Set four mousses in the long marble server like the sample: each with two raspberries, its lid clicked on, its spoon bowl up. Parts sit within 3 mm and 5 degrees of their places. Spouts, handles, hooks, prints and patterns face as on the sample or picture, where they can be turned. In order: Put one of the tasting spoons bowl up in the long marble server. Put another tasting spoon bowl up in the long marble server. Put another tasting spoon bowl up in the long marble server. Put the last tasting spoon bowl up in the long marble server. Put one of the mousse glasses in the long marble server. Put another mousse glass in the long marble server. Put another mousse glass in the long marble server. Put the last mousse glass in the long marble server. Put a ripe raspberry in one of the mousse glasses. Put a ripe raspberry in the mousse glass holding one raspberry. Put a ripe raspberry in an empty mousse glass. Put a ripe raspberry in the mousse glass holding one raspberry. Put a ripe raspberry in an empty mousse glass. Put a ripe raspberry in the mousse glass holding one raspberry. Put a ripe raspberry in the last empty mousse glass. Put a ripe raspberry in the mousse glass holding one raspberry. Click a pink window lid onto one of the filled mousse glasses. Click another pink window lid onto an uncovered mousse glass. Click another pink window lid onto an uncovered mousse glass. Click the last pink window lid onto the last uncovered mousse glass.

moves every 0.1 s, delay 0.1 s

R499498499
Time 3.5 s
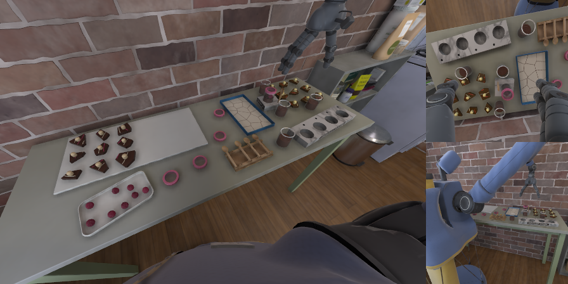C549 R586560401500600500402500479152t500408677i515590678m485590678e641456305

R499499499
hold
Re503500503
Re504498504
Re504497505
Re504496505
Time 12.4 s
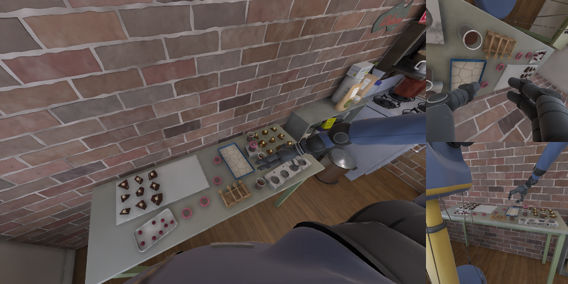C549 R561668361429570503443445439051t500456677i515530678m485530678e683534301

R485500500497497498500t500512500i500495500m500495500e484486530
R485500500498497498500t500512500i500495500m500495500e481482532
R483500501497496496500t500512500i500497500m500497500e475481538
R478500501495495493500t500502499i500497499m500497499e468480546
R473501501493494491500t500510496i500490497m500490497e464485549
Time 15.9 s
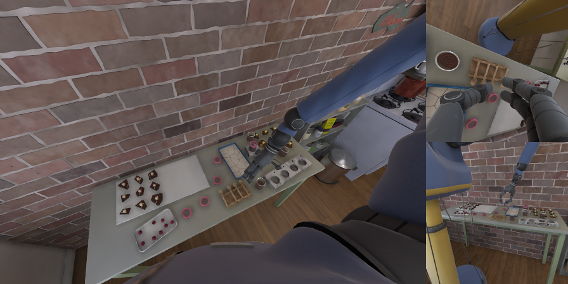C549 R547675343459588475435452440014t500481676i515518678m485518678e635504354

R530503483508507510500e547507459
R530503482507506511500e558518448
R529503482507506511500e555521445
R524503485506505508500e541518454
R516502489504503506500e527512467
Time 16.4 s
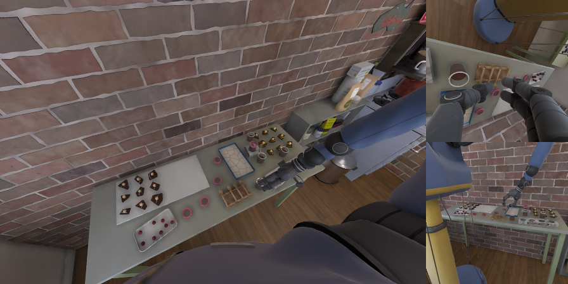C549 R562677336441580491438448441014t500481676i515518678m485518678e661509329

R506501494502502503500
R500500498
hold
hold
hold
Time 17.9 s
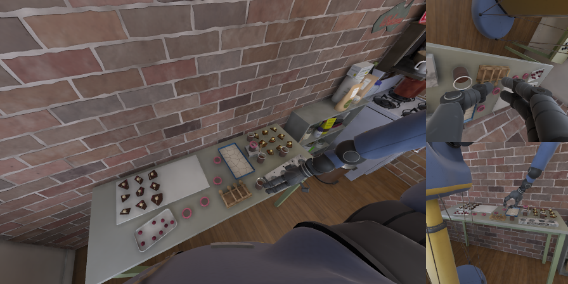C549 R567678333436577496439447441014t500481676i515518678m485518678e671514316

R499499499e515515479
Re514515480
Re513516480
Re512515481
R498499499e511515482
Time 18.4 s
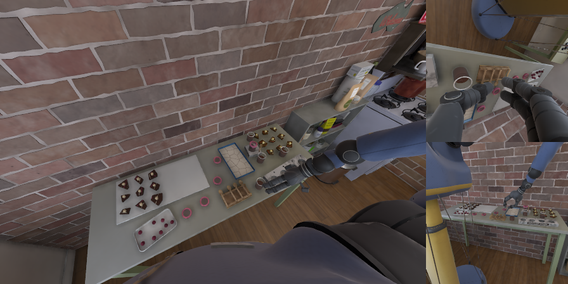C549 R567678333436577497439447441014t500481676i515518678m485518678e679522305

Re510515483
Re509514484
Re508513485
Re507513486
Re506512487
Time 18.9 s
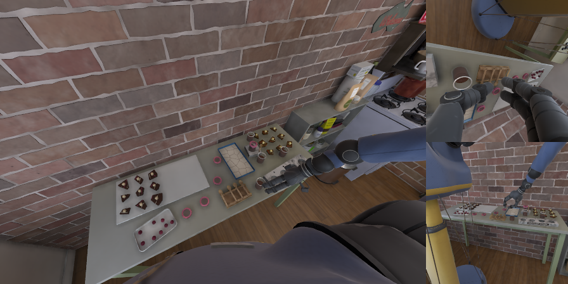C549 R567678334437577497439447441014t500481676i515518678m485518678e684530296

Re506512487
Re505510489
Re503509492
Re503509492
Re502508493
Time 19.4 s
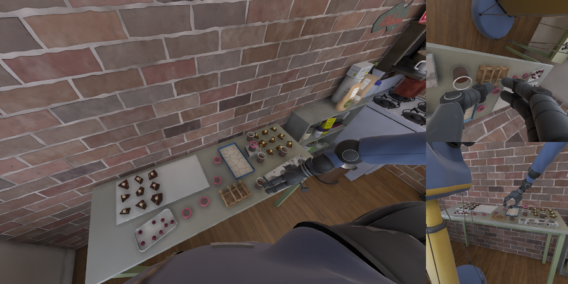C549 R567678334437577497439447441014t500481676i515518678m485518678e687536290

Re503507492
hold
Re502505494
hold
R498499499e502507494
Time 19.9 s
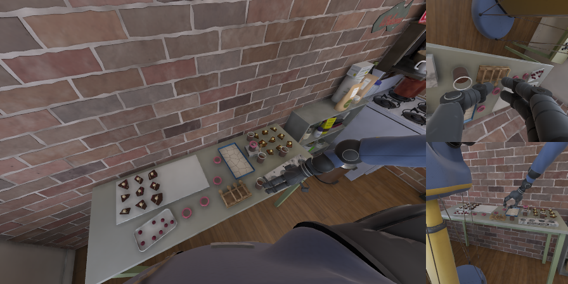C549 R567678334437577497439447441014t500481676i515518678m485518678e689540286

Re502505495
Re502504495
hold
Re502503495
hold
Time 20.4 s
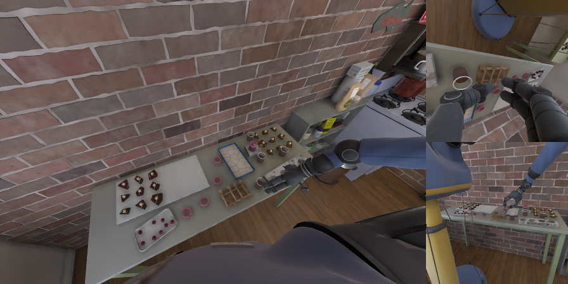C549 R567678334437577497439447441014t500481676i515518678m485518678e690543284

hold
Re501502497
hold
Re500505496
hold
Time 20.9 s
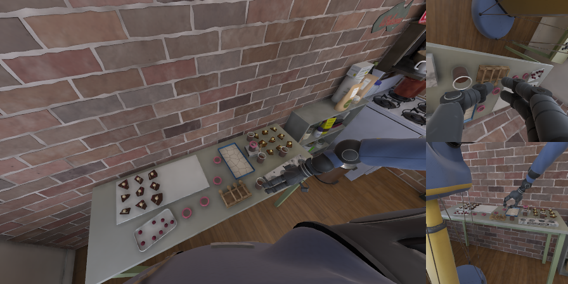C549 R567678334437577497439447441014t500481676i515518678m485518678e690545282

hold
Re501501497
hold
Re501503496
hold
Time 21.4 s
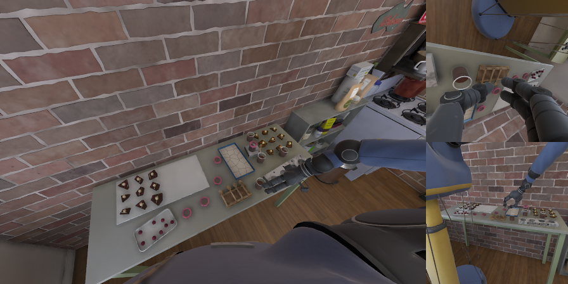C549 R567678334437577497439447441014t500481676i515518678m485518678e691548281

hold
hold
Re501502497
hold
hold
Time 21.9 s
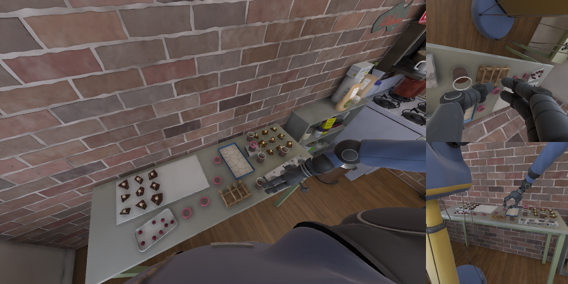C549 R567678334437577497439447441014t500481676i515518678m485518678e691549280

Re501504496
hold
hold
hold
Re501503497
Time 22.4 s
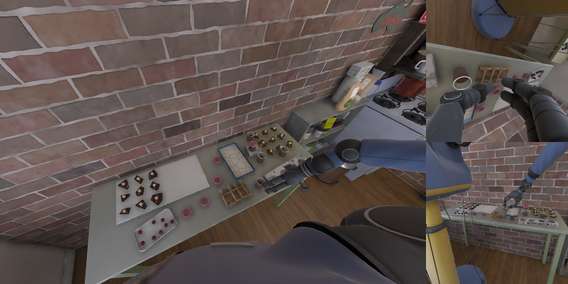C549 R567677334437577497439447441014t500481676i515518678m485518678e691550279

hold
hold
hold
hold
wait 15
R488502499496498494500
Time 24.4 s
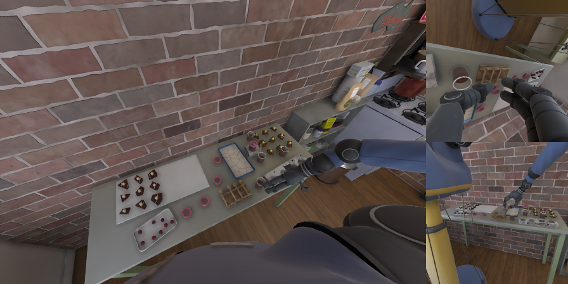C549 R567677334437577497439447441014t500481676i515518678m485518678e691550278

R477505499493496487500
R473506500492495485500
R474506500492495485500
R475506500492495484500e473543559
R475506499492495484500e466537565
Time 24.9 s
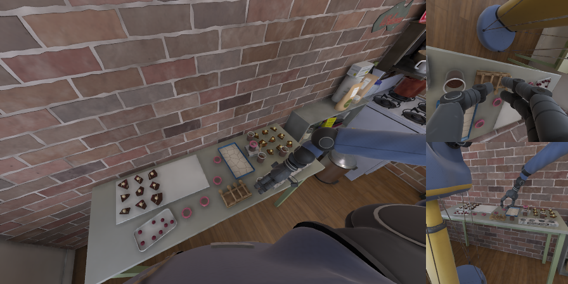C549 R558680333453587484432453443014t500481676i515518678m485518678e685568296

R476506499492495484500e462530566
R476506499492495485500e456525566
R476506499493495485500e451518566
R476506499493495484500e446512566
R476505499493495484500e442507564
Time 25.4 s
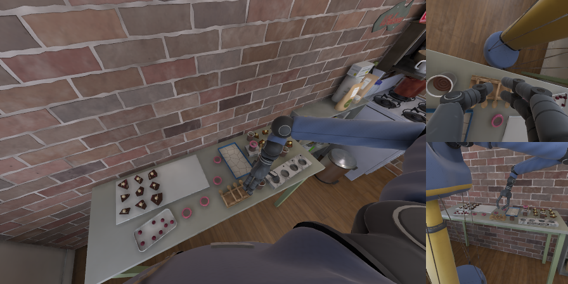C549 R546685333480593469426465443014t500481676i515518678m485518678e663583331

R477506499494495485500e442501558
R478506499494495486500e440492555
R479505499494496486500e437483553
R479505499494496486500e432480550
R480506499495496486500e431483543
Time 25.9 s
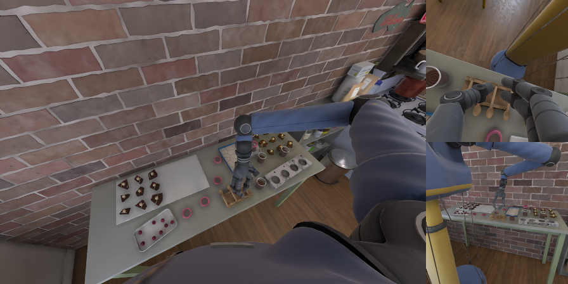C549 R535689332508590457423478440014t500481676i515518678m485518678e630582363

R480506499495496486500e430485537
R480506499495496487500e430487531
R480506499495496487500e426487527
R480506499495496487500e425488522
R480506499495496487500e426492516
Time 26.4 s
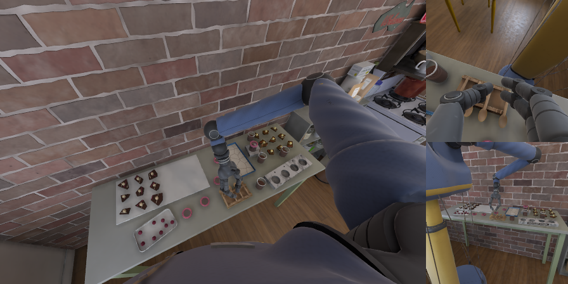C549 R526693332534580450424491436014t500481676i515518678m485518678e591573382

R480506499495496488500e427493511
R481506499496496488500e425492507
R481506499496496488500e425494502
R484509499497497490500e433497498
R488514499498497493500e446499495
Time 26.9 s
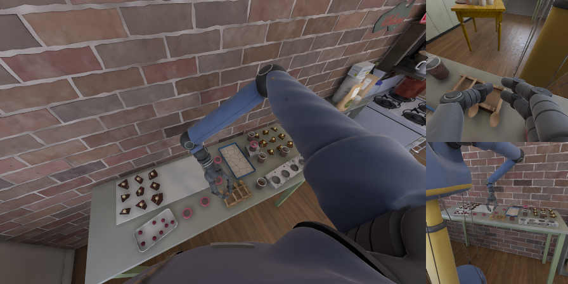C549 R516697331555564446428503430014t500481676i515518678m485518678e550569388

R494512499499498496500e464502496
R498505499e485501498
Re497500500
hold
hold
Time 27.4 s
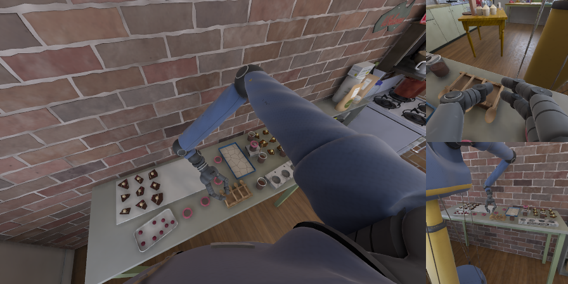C549 R514701331561558446431507428014t500481676i515518678m485518678e534569386

R498499499
hold
hold
hold
R499499500
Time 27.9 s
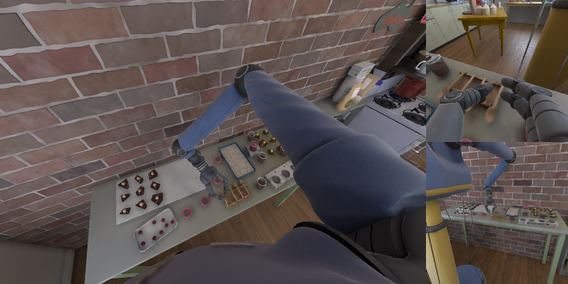C549 R513701331561558446431506428014t500481676i515518678m485518678e534568386

hold
R499499499
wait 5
R498502498499502497500e487499497
R497506498497504494500e471502495
R496507498497504493500e470503493
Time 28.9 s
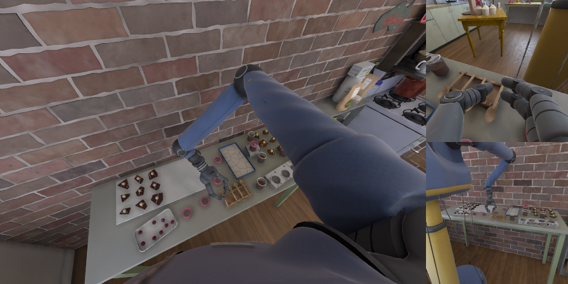C549 R513702331561557445430507429014t500481676i515518678m485518678e531569386

R497506499498504494500e477505494
R498502500
R500501499499501499500
R500499498
hold
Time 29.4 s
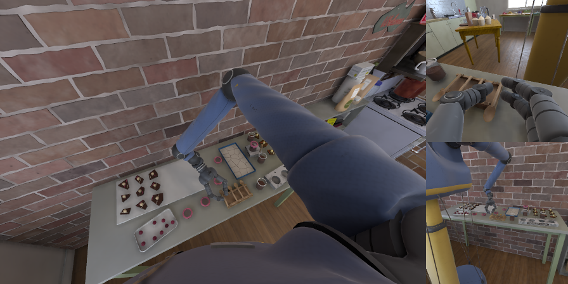C549 R512705331562549439427510433014t500481676i515518678m485518678e522571383

hold
hold
hold
hold
hold
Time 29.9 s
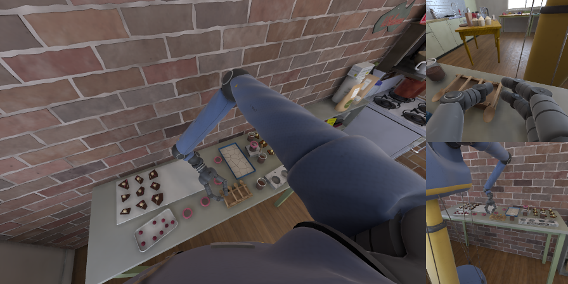C549 R512705331563549439427510433014t500481676i515518678m485518678e522571383

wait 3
R500508499501499500500e488501497
R500517499e480502494
R499516499e484507495
R499511500e492509497
R500506499e497506498
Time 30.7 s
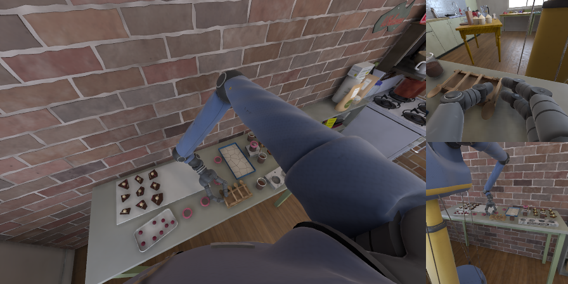C549 R512710331563549440427511432014t500481676i515518678m485518678e516572382

hold
hold
hold
hold
hold
R500499499t500505500i500496500m500496500
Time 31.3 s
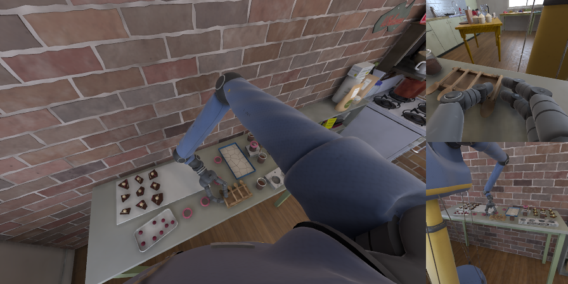C549 R512712331563549440427511432014t500481676i515518678m485518678e516573381

hold
Rt500505500i500496500m500496500
Rt500505500i500496500m500496500
Rt500505500i500496500m500496500
Rt500505500i500496500m500496500
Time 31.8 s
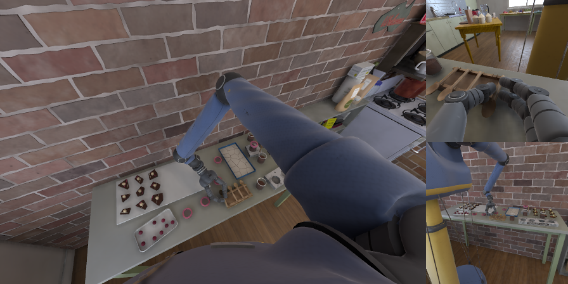C549 R513712331563549440427511432002t500488677i515513678m485513678e516573381

Rt500499500i500496500m500501500
Rt500501499i500501500m500499499
Ri500501500
hold
hold
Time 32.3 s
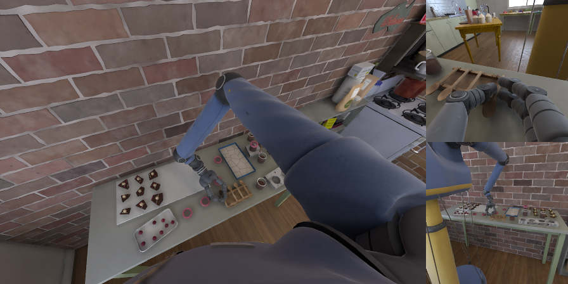C549 R512712331563549440427511432000t500489676i515510678m485513678e516573381

R501487500
R506475502502499501500
R520469509507498503500
R536469516512498504500
R545469520514498505500
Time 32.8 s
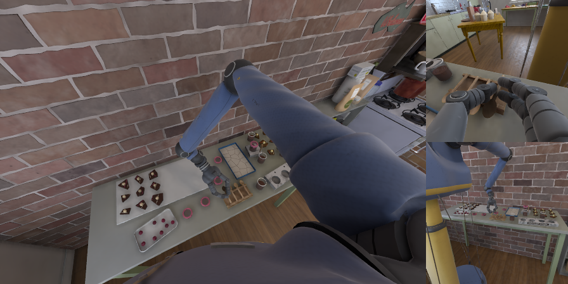C549 R519702335563556445428514432000t500489676i515511678m485513678e524564385

R548470522515497505500e553449507
R549471523516497505500e551447502
R549473522516497505500e554452498
R548480522515498506500e558460495
R548487522514498506500e562471493
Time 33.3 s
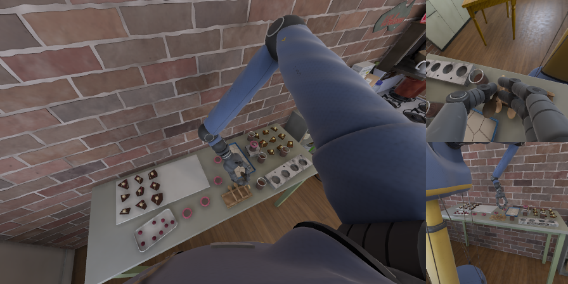C549 R543689347558574466429525434000t500489676i515511678m485513678e554535388

R547492522514498506500e568485490
R546497520513498505500e573497487
R544498519513498505500e573502483
R541498518512498505500e570502480
R539498518512498505500e572505475
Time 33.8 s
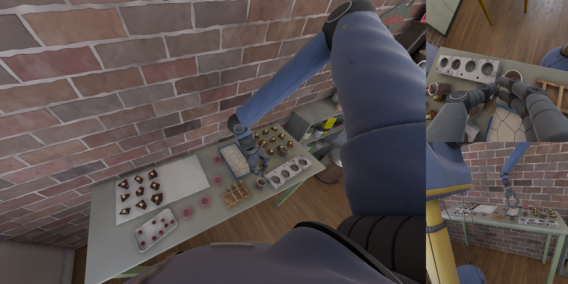C549 R570686361548587490427533439000t500489676i515511678m485513678e592527381

R537499516511498505500e570508471
R536499515510499505500e570509466
R536499516510499505500e568509462
R535500515510498505500t500501500e564511459
R533499515510498505500e563512454
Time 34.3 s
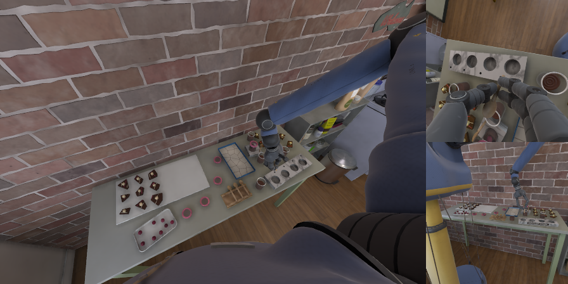C549 R590686372538592508425536445000t500489676i515511678m485513678e630530365

R532499514510499505500e561514450
R532499514509499505500e557515447
R532500514509499505500e555517443
R531501513509499505500e552520439
R532501514509499505500
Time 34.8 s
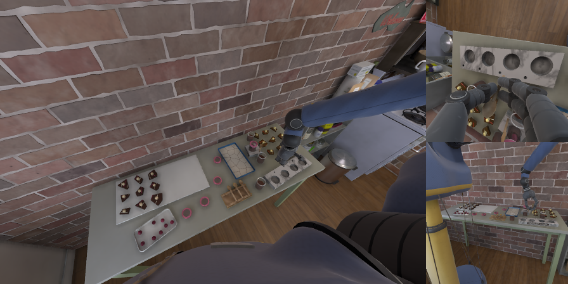C549 R606686381529593523422537449000t500489677i515511678m485513678e661536338

R532502514509498505500
R532503515509498506500
R532505514509499507500
R533506515510499507500
R537508517511498507500
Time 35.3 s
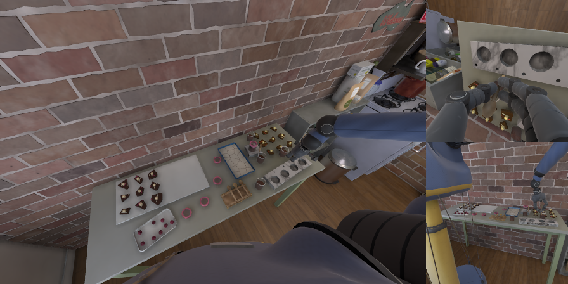C549 R624688390519591537419536454000t500489677i515511678m485513678e683549304

R541509519511498508500
R542508519511498509500
R540508518511498508500e507520458
R530509513509498506500e504510478
R517511508506499504500e500499499
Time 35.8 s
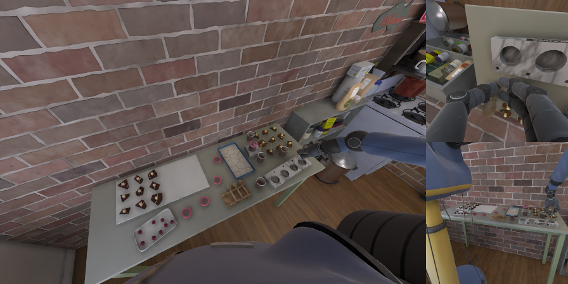C549 R646694403504583555415532459000t500489677i515511678m485513678e691561276

R508510503
hold
hold
hold
hold
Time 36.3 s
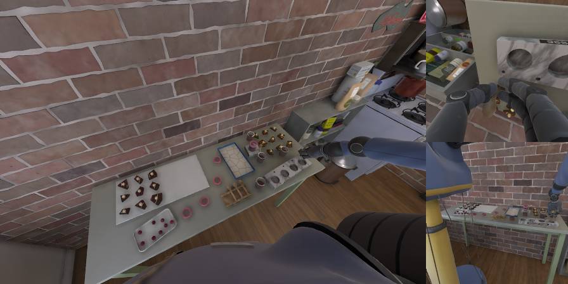C549 R650697404502581558414531459000t500489677i515511678m485513678e691561275

hold
hold
hold
R498498499
hold
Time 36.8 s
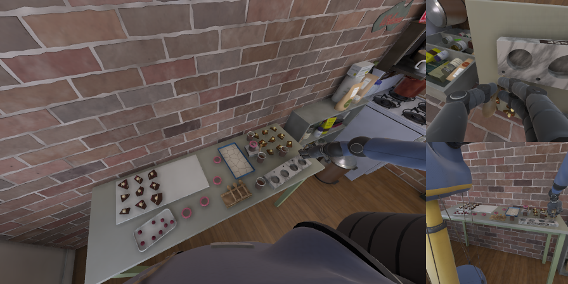C549 R650697404502581558414531459000t500489677i515511678m485513678e691561275

hold
hold
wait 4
R502500497502500499500
R505501496504501498500
R504500496
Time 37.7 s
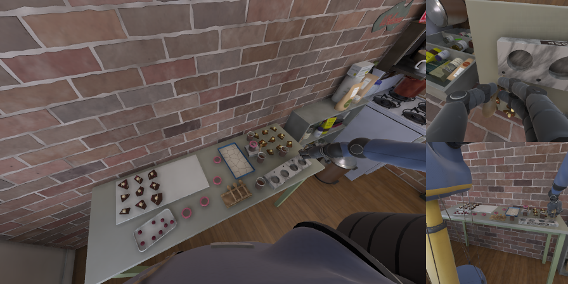C549 R650698404502581559414532459000t500489677i515511678m485513678e691561275

R501499498
R499498499501500500500
hold
hold
R499498499
hold
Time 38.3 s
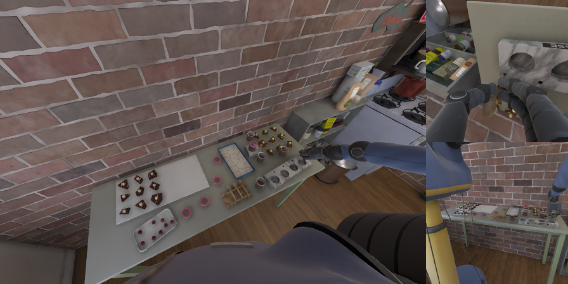C549 R651698403503579561414534461000t500489677i515511678m485513678e691561274

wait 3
R499500499500501500500
R499502498500502500500
R499504498
R499506499
R499507499
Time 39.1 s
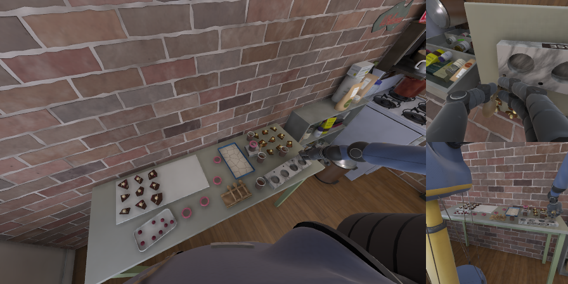C549 R651700403504579561414534463000t500489677i515511678m485513678e691561276

R499506499
R500506498
R499505498
R499503498
hold
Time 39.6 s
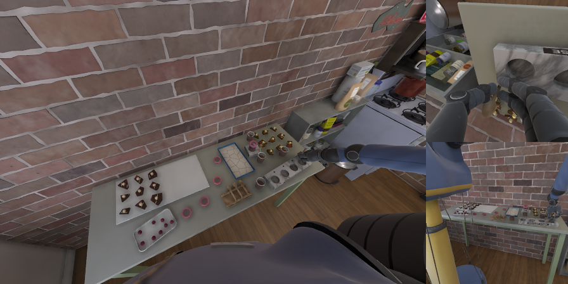C549 R651704403504579561414534463000t500489677i515511678m485513678e690559281

R499498499
hold
hold
hold
Rm500499500
Rt500501500m500499500
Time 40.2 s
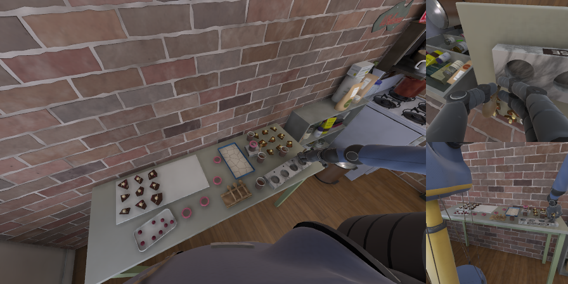C549 R651705403504579561414534463000t500489677i515511678m485513678e690559282

Rt500498500i500502500m500502500
Rt500497500i500503500m500503500
Rt500495500i500505500m500504500
Rt500493500i500505500m500504500
Rt500495500i500504500m500502500
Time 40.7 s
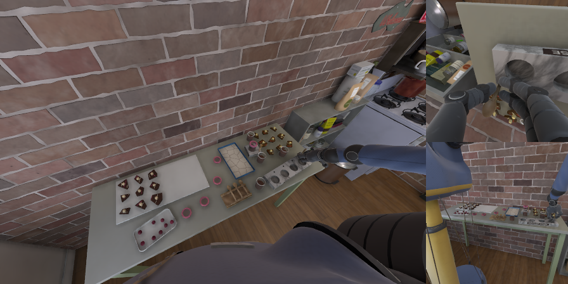C549 R651705403504579561414534463005t500486677i515513678m485515678e690559282

hold
hold
hold
hold
hold
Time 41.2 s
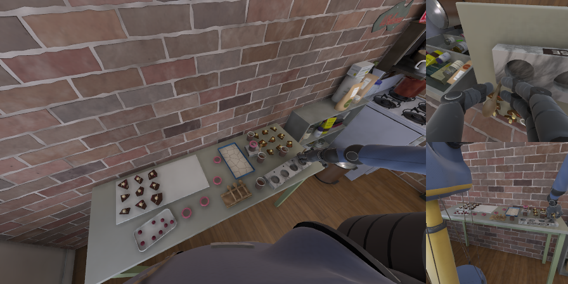C549 R651705403504579561414534463013t500481677i515517678m485517678e690559282

hold
hold
R501493486498500499500
R499488474496500498500e506502475
R482483471493499495500e503497490
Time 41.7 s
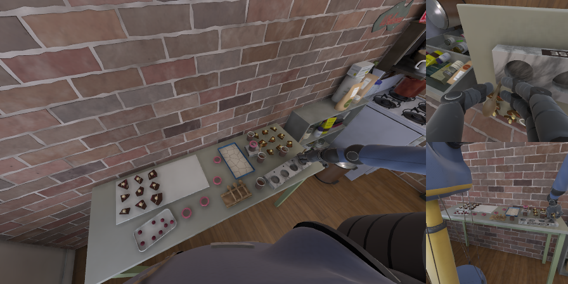C549 R651705403505579561414534462013t500481677i515517678m485517678e691560279

R461481475488499492500e497494515
R447481478484499490500
R443479479483499490500
R446483478483498491500
R452487480484499492500
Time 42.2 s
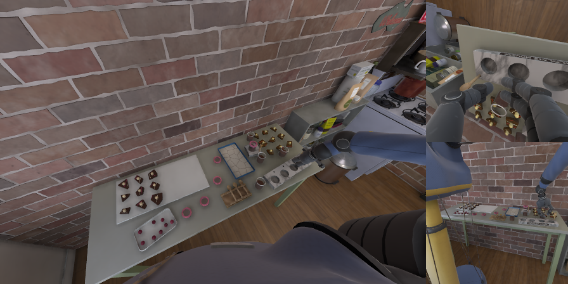C549 R632695387515589542419536453013t500481677i515517678m485517678e688557288

R456491481485499492500
R457494481486499492500
R457496482486499493500
R456497482485499494500
R455498481485499494500
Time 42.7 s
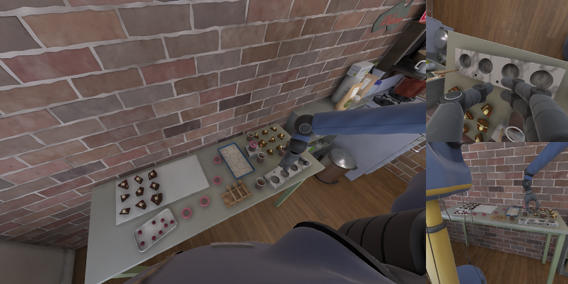C549 R609691375526595520426533441013t500481677i515517678m485517678e671552325

R454498481485499494500e445497565
R454499481485499494500e442499560
R451498480484499494500e439503556
R450499478483499495500e440507548
R448499478483498495500e437509544
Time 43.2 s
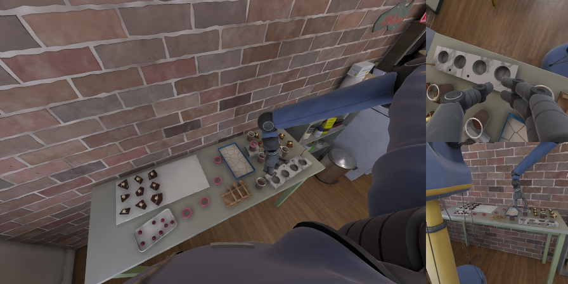C549 R587691365535594497430524433013t500481677i515517678m485517678e642551358

R447500477483498496500e435512540
R445502477482499496500e434513535
R445506476481500496500e431515531
R443509476481500497500e428520527
R442514475480499498500e427525522
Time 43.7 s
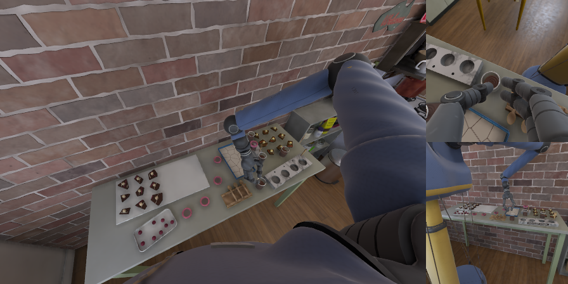C549 R557693351544583467434505425013t500481677i515517678m485517678e606558379

R445515476481499498500e433529515
R448513478482500499500e437527510
R462516483487501499500e448518506
R478518489493501500500e461508504
R491512495497500500500e477502502
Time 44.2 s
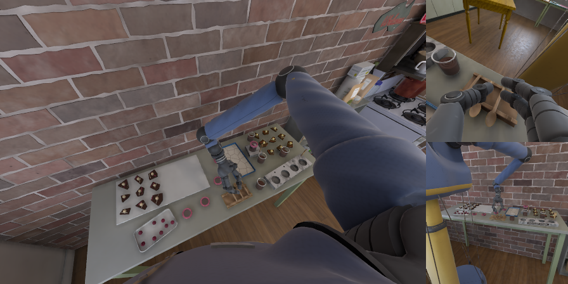C549 R530700338548566442435483426013t500481677i515517678m485517678e570570387

R498504498e493500500
Re500500500
R499499499
hold
hold
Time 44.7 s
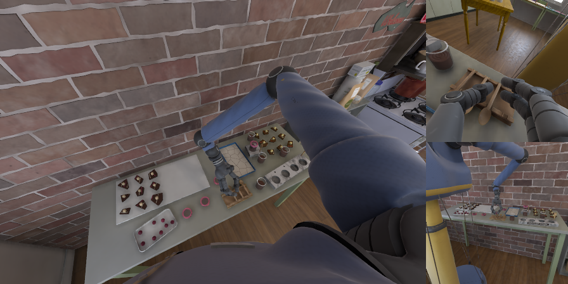C549 R528703337548565440435481427013t500481677i515517678m485517678e564570387

hold
hold
hold
hold
hold
R500499499
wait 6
R497508502500501501500e490499501
